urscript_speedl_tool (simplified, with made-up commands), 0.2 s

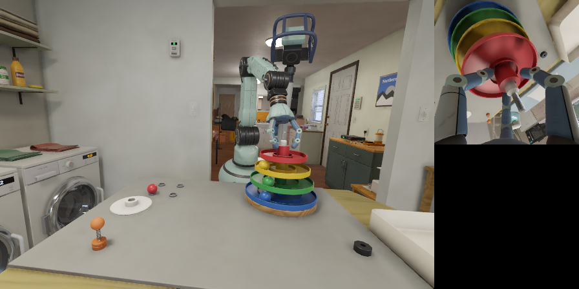R 233 113 669, 5 92 -38, 10 -38 -92, 55, tips 0 -35 146, 30 18 147, -32 18 147. Base. Camera 321, 0 17 99, 100 -2 0

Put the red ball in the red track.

speedl(in_tool([0.003, -0.019, -0.041, 0.00, 0.00, 0.00]), a=5)
rq_move(143)
set_thumb([0.000, -0.018, 0.000])
set_index([0.019, 0.011, 0.000])
set_middle([-0.015, 0.013, 0.000])
set_base([0.000, 0.000, 0.00])
